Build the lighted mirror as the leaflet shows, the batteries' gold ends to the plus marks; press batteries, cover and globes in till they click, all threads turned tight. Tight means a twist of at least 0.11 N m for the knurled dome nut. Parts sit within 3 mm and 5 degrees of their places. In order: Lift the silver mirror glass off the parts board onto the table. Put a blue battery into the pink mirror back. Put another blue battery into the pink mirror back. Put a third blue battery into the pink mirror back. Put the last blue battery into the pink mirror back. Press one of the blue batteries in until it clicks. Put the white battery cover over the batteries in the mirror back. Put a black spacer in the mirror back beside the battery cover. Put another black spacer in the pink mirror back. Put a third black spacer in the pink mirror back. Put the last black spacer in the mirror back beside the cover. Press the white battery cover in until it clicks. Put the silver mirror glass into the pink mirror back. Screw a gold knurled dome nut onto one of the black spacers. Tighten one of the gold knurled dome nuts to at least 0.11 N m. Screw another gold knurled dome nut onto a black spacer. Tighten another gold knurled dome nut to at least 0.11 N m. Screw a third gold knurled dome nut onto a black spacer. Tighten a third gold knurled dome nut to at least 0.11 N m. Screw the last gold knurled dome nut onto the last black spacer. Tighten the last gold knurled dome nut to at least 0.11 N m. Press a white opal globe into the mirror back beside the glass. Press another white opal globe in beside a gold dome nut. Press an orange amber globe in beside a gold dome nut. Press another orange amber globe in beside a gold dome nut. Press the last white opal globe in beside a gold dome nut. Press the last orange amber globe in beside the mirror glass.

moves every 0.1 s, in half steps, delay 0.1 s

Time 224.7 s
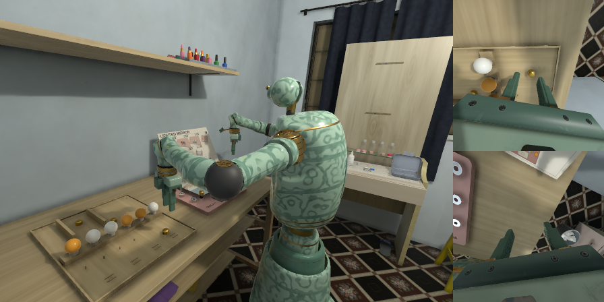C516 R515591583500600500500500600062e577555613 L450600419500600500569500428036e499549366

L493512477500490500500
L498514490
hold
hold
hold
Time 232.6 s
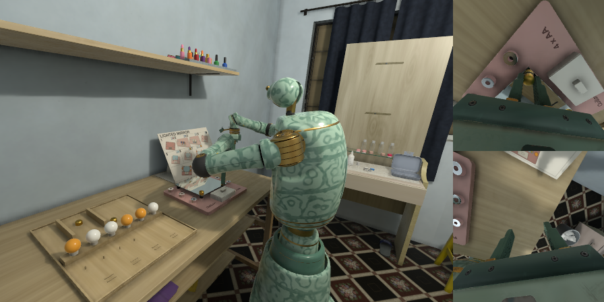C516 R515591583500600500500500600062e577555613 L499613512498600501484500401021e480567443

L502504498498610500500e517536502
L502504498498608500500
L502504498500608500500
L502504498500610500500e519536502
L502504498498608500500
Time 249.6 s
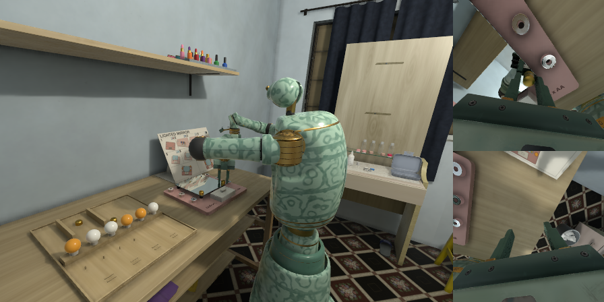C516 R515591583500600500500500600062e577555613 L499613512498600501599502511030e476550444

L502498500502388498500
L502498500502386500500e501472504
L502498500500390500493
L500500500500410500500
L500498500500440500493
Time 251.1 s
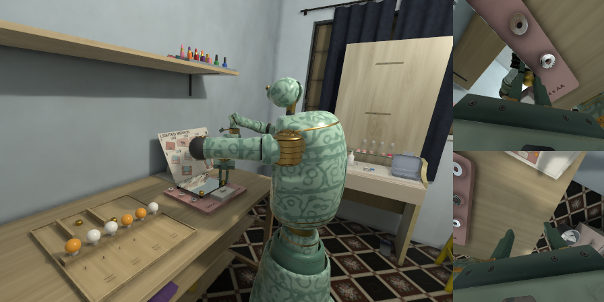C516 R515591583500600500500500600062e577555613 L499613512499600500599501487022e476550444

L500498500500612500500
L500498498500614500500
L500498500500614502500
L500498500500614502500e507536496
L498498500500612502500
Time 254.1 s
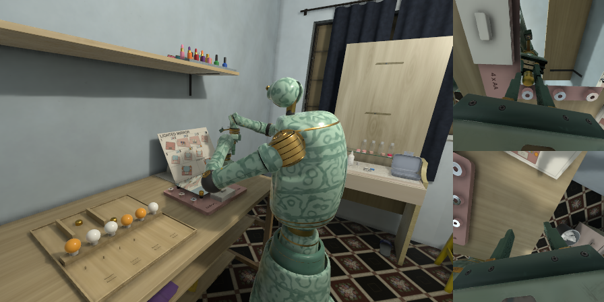C516 R515592583500600500500500600062e577555613 L499613512499600500426499567030e489584445

L500498500500388500500
L502498500500390500500
L500498500502392500500e485470497
L502498500502392500500
L502498500500390500500
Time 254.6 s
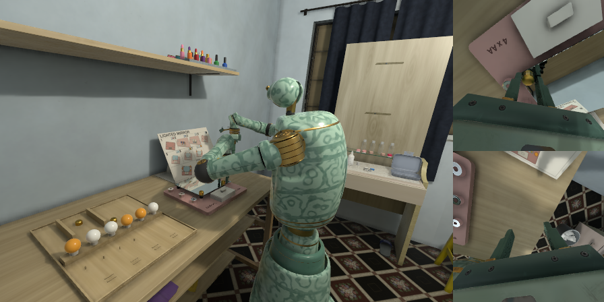C516 R515592583500600500500500600062e577555613 L499613512499600500404499472030e482573443

L500498500500390500500e489470498
L500500500502390500500
L502500498502388500500
L502498498500392500500
L502498500500392500500e492472502
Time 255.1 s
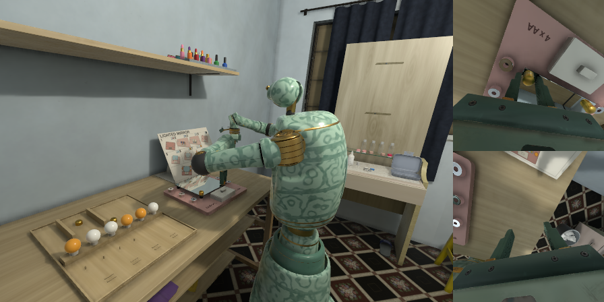C516 R515591583500600500500500600062e577555613 L499614512498600501473500404030e479564442

L502498500500390500500
L500498500502388500500
L500498500502390500500
L502500500500390498500
L502498500500392498500e497474505
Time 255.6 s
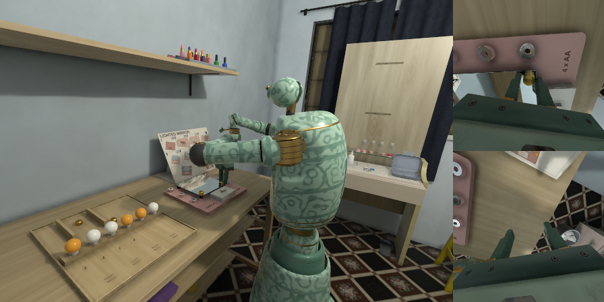C516 R515591583500600500500500600062e577555613 L499613512498600500567502426030e477556443

L500498500500394500493
L500498500502412500500
L500498500502440500493
L500498500500486500500
L500498500500532500493
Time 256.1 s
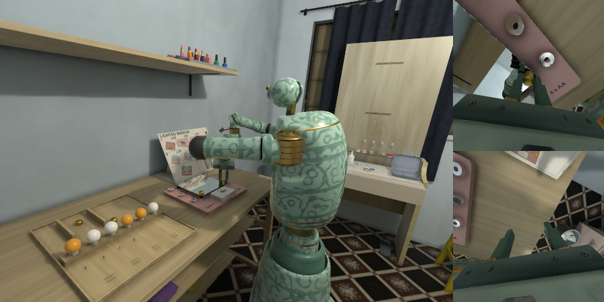C516 R515591583500600500500500600062e577555613 L499613512499600501600502491022e476549444

L500498500500570500500
L500498500500594500500
L500498500500604500500e505534495
L500498500500606502500
L500498500500606502500
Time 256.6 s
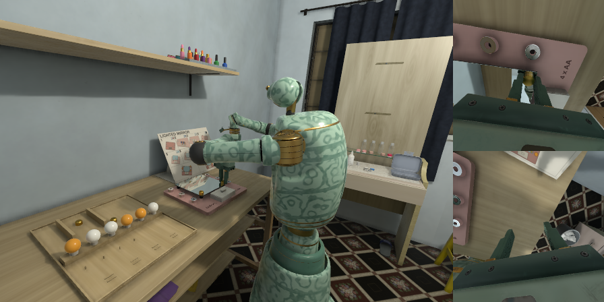C516 R515591583500600500500500600062e577555613 L499613512499600500575501434022e477554443

L498498500500606502500
L498498500500606502500e506534499
L498498500500606502500
L498498500500606502500
L498498500500604502500
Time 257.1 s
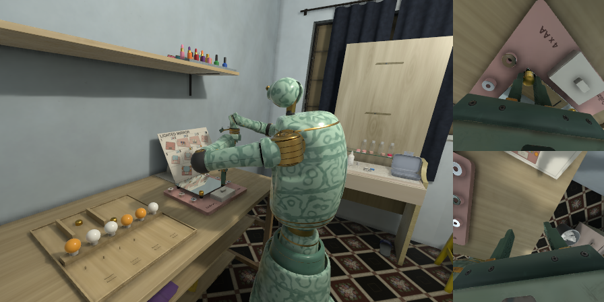C516 R515591583500600500500500600062e577555613 L499613512499600500478500402022e478563442

L498498500500604502500e511532502
L498498500500604502500
L498498500500606502500
L498498500500604502500e515530503
L498498500500606502500
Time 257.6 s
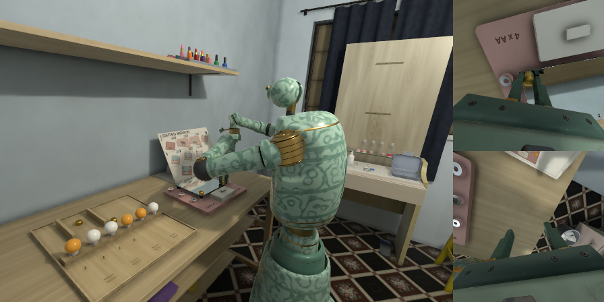C516 R515591583500600500500500600062e577555613 L499613512499600500412499453022e481570442

L498498500500604502500
L500498500498604502500e516530507
L500498500498602502500
L500500500500584500500
L500500500500562500500
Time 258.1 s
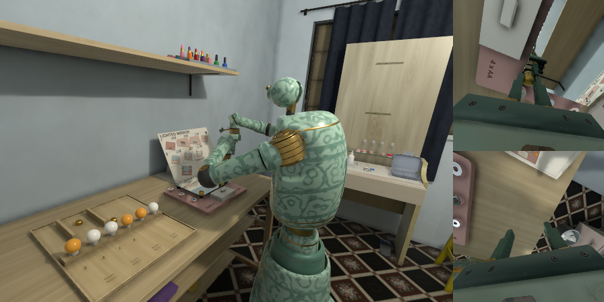C516 R515591583500600500500500600062e577555613 L499613512498600500414498551022e485578444

L500500500500534500500
L500500500500514500500
hold
hold
L500500500500500500510
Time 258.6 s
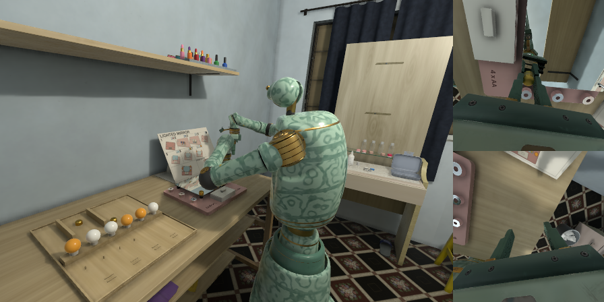C516 R515591583500600500500500600062e577555613 L499613512499600500427499569021e486580444

L500500500500500500509
hold
hold
L502496500500496500500
L502488500500480500500
L500478500500462500500
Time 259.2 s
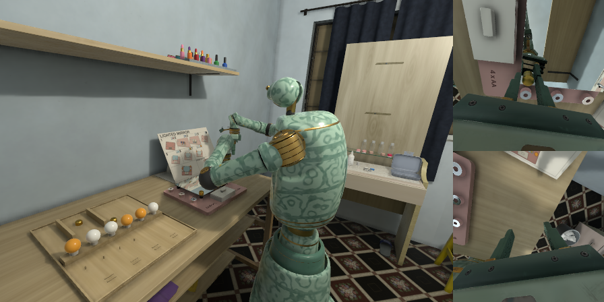C516 R515591583500600500500500600062e577555613 L499613512499600500427499568030e486580444

L500474500500452500500
L502472498500454500500
L502462498500468500500e485462505
L499456494500482500500
L484462465500480500500
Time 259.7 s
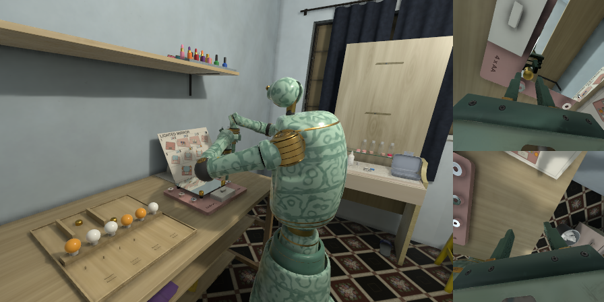C516 R515591583500600500500500600062e577555613 L499607512498600500408498540030e481571444

L470476429500466500500
L460488400500444500500
L453496388498428500503
L452500386498416498500e495476374
L452498386500410498500e507478374
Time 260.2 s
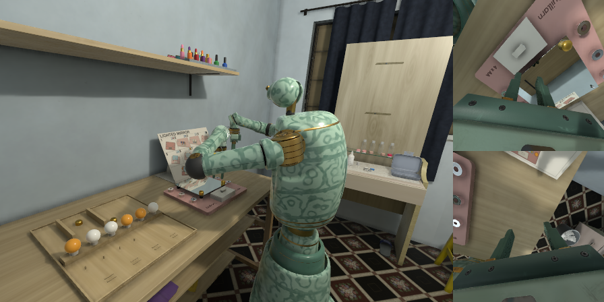C516 R515591583500600500500500600062e577555613 L491601493498600500400498499033e476562424

L451498382500406500500e519476371
L449500382498406500500
L449500382498406498500
L451498382498406500503
L452498384498408500500
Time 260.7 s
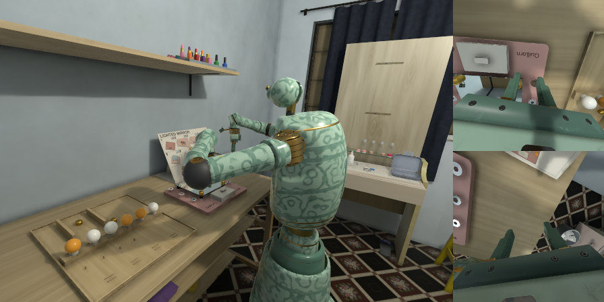C516 R515591583500600500500500600062e577555613 L478600462500600500435499424033e482555390

L452500386498408500500
L450500384500406500500
L450498384500408500500
L452498386498408500500
L452498384498408500500
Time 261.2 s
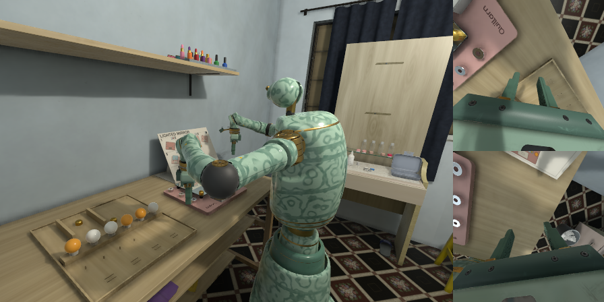C516 R515591583500600500500500600062e577555613 L465600432500600500515500401036e498549367

L452498386498410502500
L451498388498412502500
L453500391498422500500
L458500403498436500500
L467498423498456502500
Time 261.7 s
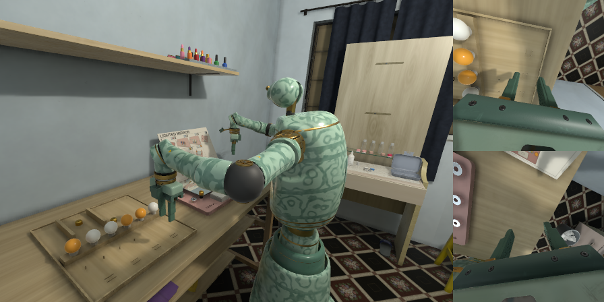C516 R515591583500600500500500600062e577555613 L452600401500600500583500444036e510545357

L478498446498474502500
L489498470
L496500491
L500500502500500500500
hold
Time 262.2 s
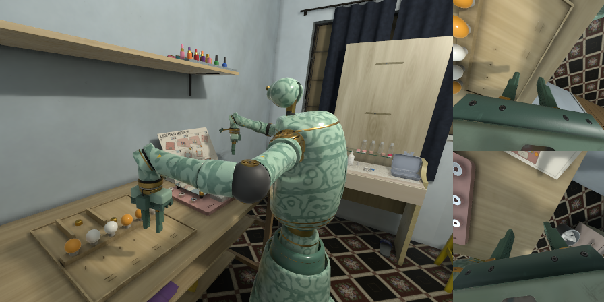C516 R515591583500600500500500600062e577555613 L446600389499600500594501465036e512545356

hold
B500501499
B501508489
B503519473
B506532455
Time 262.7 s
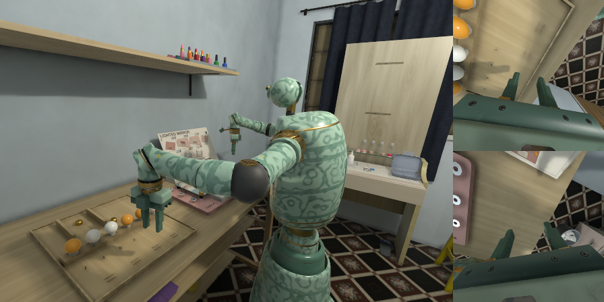C516 R515591583500600500500500600062e578555612 L446600389500600500594500465036e510545356

B507541444
B508544439
B508541443
B506533454
B503520471
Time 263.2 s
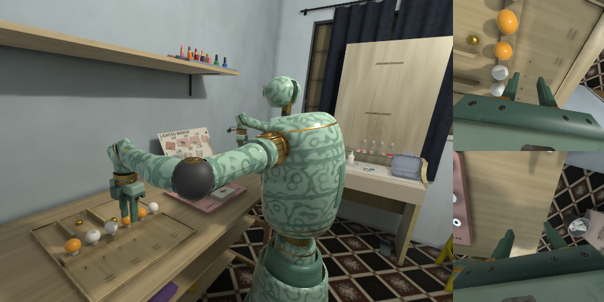C516 R527591579500600501520500598062e594555596 L421600403500600500585500447036e478545358

B501509487
B499511485
B498522470
B497534453
L497502495 B497541444
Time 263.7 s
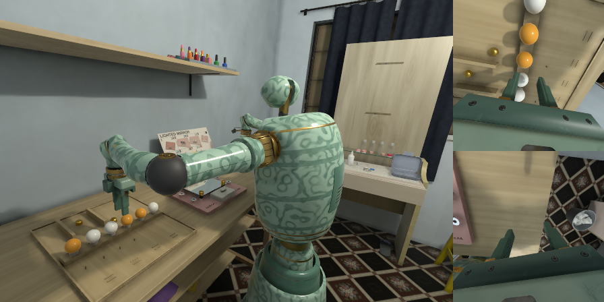C516 R534592576500600500530500596062e602555586 L412600411499600500579500439036e464545360

B496543442
B497539448
B498529461
B499516478
hold
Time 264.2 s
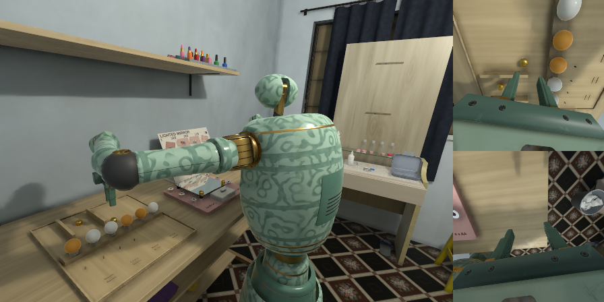C516 R547591565500600501547499588062e616555563 L396600426500600500566500425036e438545367

hold
hold
hold
hold
hold
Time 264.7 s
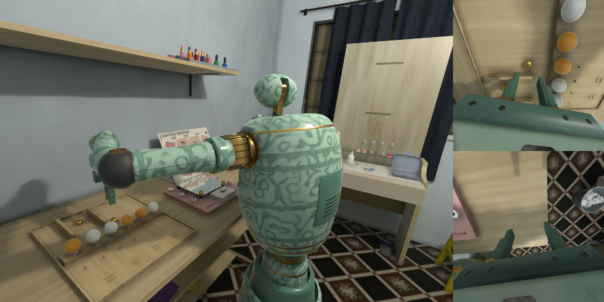C516 R548591565500600500548500588062e617555562 L395600427500600500565500424036e437545367

L502502500
L500518502
L499536504
L499556504
L500570502
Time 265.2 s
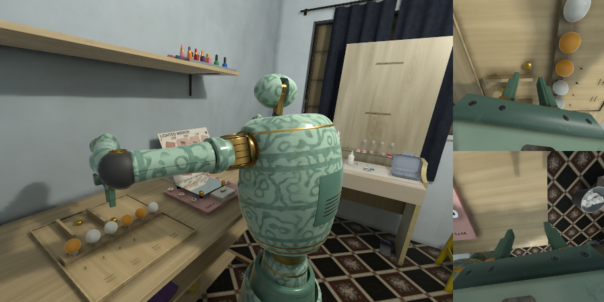C516 R548591565500600500548500588062e617555562 L395604428500600500565500424036e437546368

L500568500
L502556500
L502540500
L500526500
L500512500
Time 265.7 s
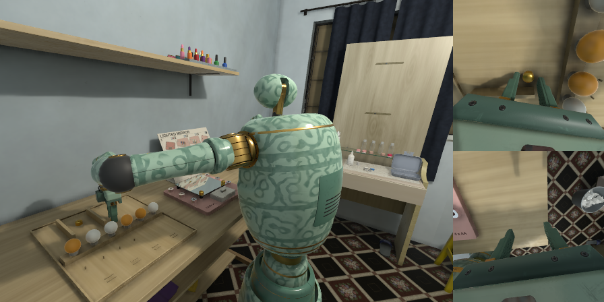C516 R548591565500600500548500588062e617555562 L395619428500600500565500424036e436549370

hold
hold
hold
L500500500500500500493
hold
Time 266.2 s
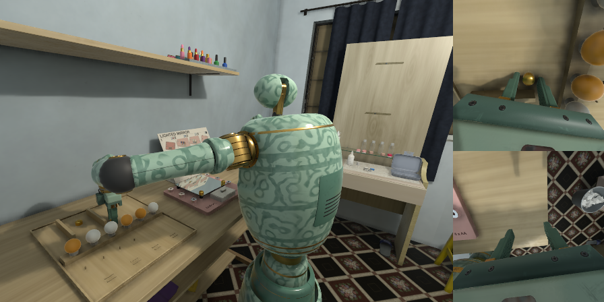C516 R548591565500600500548500588062e617555562 L395622428500600500565500424034e436550370

L502500500500500500493
L502498498
L500498498500500500493
L500498500
L500498500500500500493
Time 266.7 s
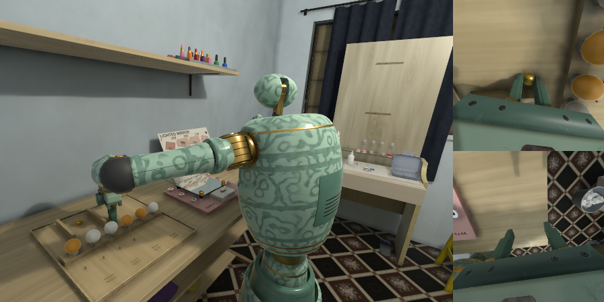C516 R548591565500600500548500588062e617555562 L395622428500600500565500424022e436550370

hold
L502488502
L506466507500498500500
L509438514500490500500
L517412523500480500500
L532410544500466500500
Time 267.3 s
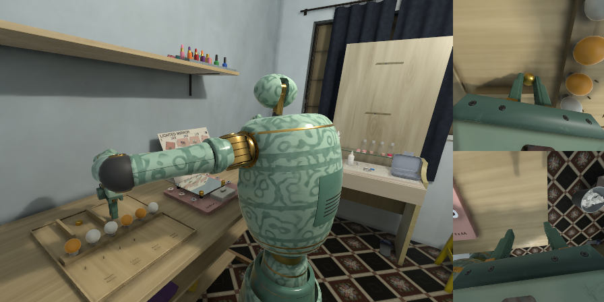C516 R548591565500600500548500588062e617555562 L396617429500600500567500425022e436548370

L551432573500450498500
L565460598500438498500
L571484609500434498500e469504574
L576496612500430500500e471502582
L578498612500428500500e474500594
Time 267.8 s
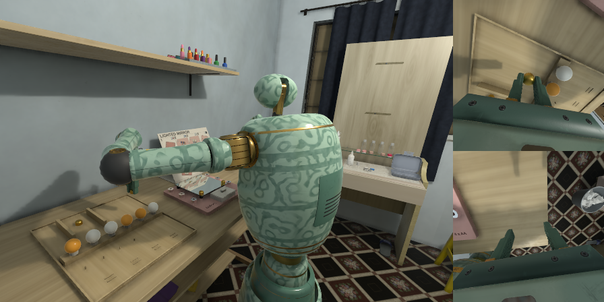C516 R548592565500600500548500588062e617555562 L409600450500600500593500464022e431548380

L578500610500428500500
L576500610500428500500
L576500610502428500500
L576500610502428500500
L575498608502430500500
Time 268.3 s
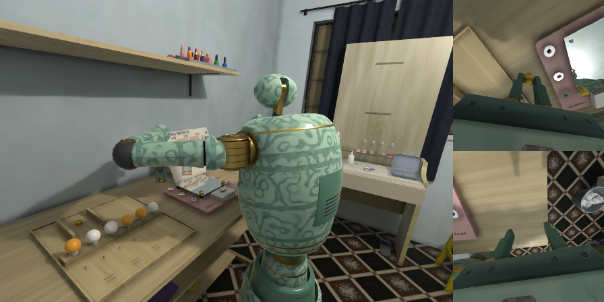C516 R548591565500600500548500588062e617555562 L429600480499600499596501529022e426547408

L576498610502430500500
L576498612502428500500
L576500612502428500500
L576498610502428500500
L574498611502428500500
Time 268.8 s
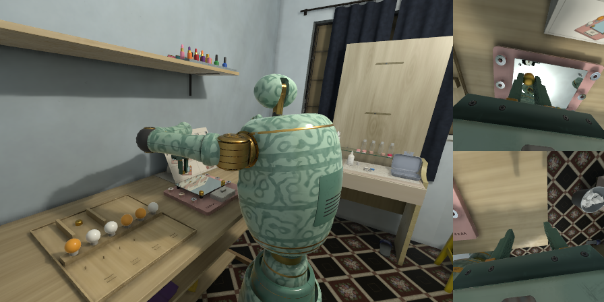C516 R548591565500600501548500588062e617555562 L449600509500600499559501581022e432542439

L571502607502434500500
L567510598502444500500
L549522573502458500500
L525538538502472500500
L504538509502484500500
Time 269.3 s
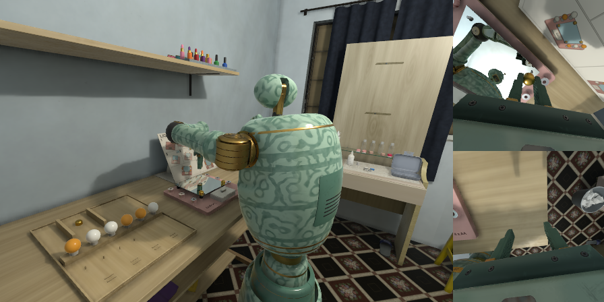C516 R548592565500600500548500588062e617555562 L467602535500600499509501600022e451540465

L498522498
hold
hold
hold
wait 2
L503506497502500502500
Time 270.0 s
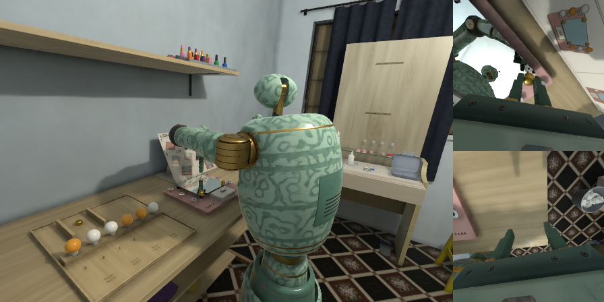C516 R548591565500600500548500588062e617555562 L467607537500600500502500600022e452543466

L505512495
L503514495
L502512498
L500510500
L500510500
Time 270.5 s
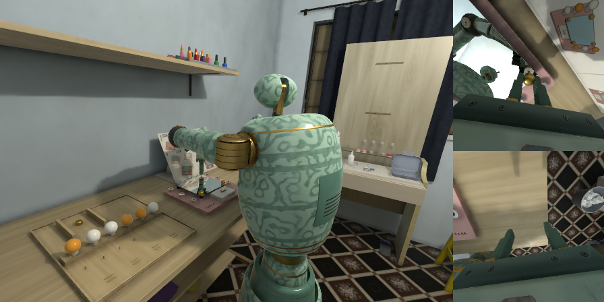C516 R548591565500600500548500588062e617555562 L468610536500600501502499600022e451545466

L500510498
L502508498500504500500
L502504498500522500500
L502502498500546500500
L500502498500574500500
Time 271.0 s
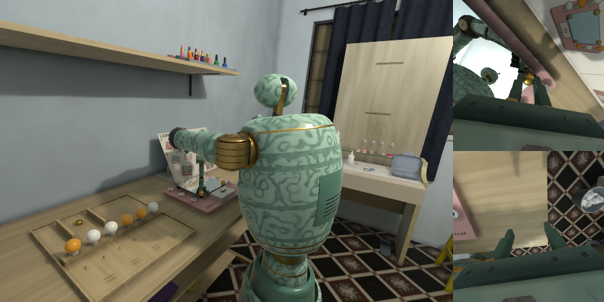C516 R548591565500600500548500588062e617555562 L468613536500600501509499600022e452546466

L500502498500594502500
L500502498500606502500
L500500498500608500500
L500500498500610500500
L500500498500608500500
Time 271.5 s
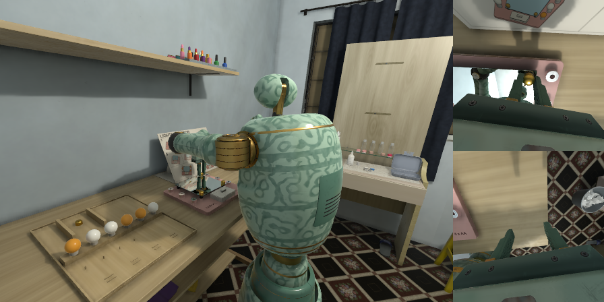C516 R548591565500600500548500588062e617555562 L468613536499600501573500569022e451551465

L500500498500606500500
L500500498500606500500
L500500498500608500500
L500500498500608500500
L500500500500606500500
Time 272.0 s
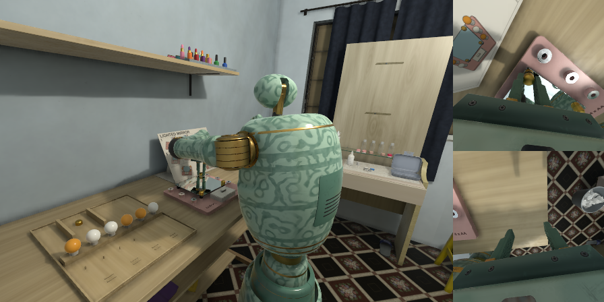C516 R548592565500600500548500588062e617555562 L467613536499600501594501467022e452557464

L500500500500608502500
L500500500500608500500
L500500500500608500500
L500500500500606500500
L500500500500608500500
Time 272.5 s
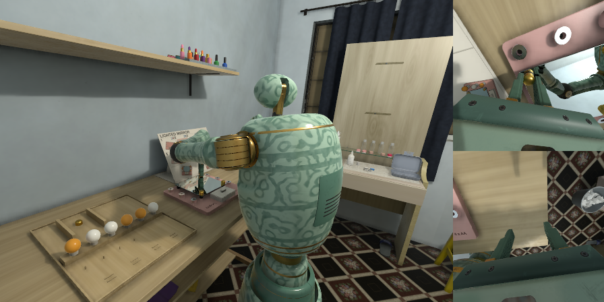C516 R548591565500600500548500588062e617555562 L467613536499600500525501403021e453561464

L500500500502606500500
L500500500502608500500
L500500500500606502500
L500500500500608502500
L502500500500606500500
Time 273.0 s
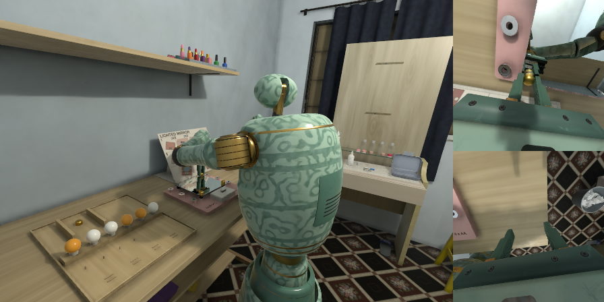C516 R548591565500600500548500588062e617555562 L467613536499600500433500426021e455565465

L502500500500606500500
L502500500500608500500
L502500500500608500500
L502500498500606500500
L502500498500602500500
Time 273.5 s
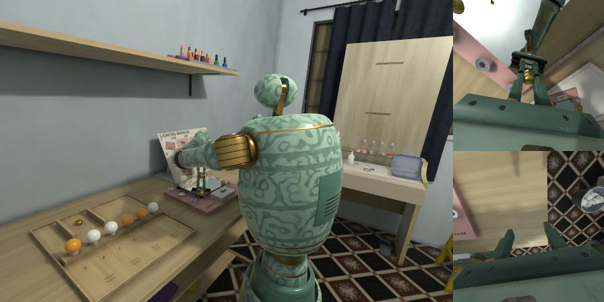C516 R548591565500600500548500588062e617555562 L468613537499600500401499515021e457568465

L502500498500586500500
L500500498500562500500
L500500498500534500500
hold
hold
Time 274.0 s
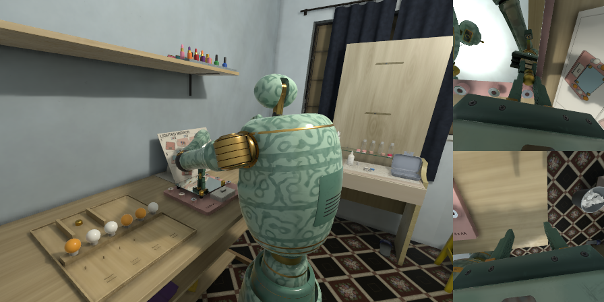C516 R548591565500600500548500588062e617555562 L468613536499600500432499573021e458570465

hold
L500500498500476500510
L497500497500450500509
L499498496500420500500
L502498498500398500500
